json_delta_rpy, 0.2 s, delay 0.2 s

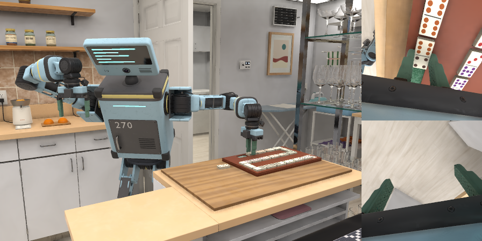R 396 -172 263, 0 0 -100, 0 100 0, 110. L 129 612 43, 0 0 -100, 79 61 0, 26. Base. Camera 1584 474 470, -97 -14 -18, -15 99 -1

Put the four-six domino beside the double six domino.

{"left": {"grip": 0.33}}
